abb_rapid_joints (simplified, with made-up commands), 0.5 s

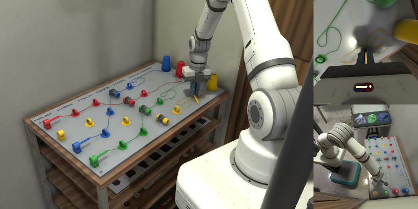R joints 21 46 103 0 31 -1, 563 -191 17, 0 0 -100, -33 -94 0, 6. Torso joints 500. Base. Camera -237 520 649, 70 -46 -55, -53 -85 2
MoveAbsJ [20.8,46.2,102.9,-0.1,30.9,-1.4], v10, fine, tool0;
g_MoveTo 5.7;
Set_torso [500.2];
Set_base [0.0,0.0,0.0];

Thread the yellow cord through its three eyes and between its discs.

MoveAbsJ [20.0,44.5,105.0,0.7,30.8,8.9], v40, fine, tool0;
g_MoveTo 0.0;
Set_base [0.1,0.0,0.0];
